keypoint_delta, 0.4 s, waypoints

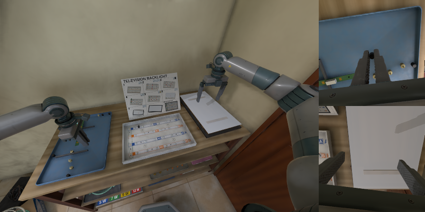R 328 437 571, 0 100 0, 99 0 14, 128. L -401 534 307, 0 100 0, 25 0 -97, 11. Base. Camera 611, 0 66 75, 100 0 0

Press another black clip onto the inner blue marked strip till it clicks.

R501500500499500500499501500 L656499523499501511504501489 B500500500
